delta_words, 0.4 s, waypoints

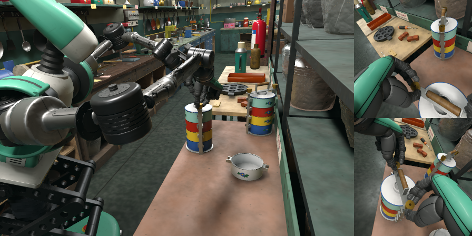R 66 296 844, -24 95 20, 62 -1 78, 17, tips 15 30 124, 24 63 125, 6 60 125, -10 40 66, -21 39 60. L 62 296 972, 24 95 -19, -60 0 -80, 14, tips 15 -33 124, 24 -62 125, 6 -62 125, -10 -40 65, -21 -39 59. Base. Camera 507, -2 38 92, 100 6 0

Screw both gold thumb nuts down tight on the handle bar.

R left 2 cw 33 tipleft 1 close 17t503526490i498486496m499491495r500500495l501502495 L away 2 cw 41 close 13t503470486i497518494m500514493r500500496l501500496 B500500500
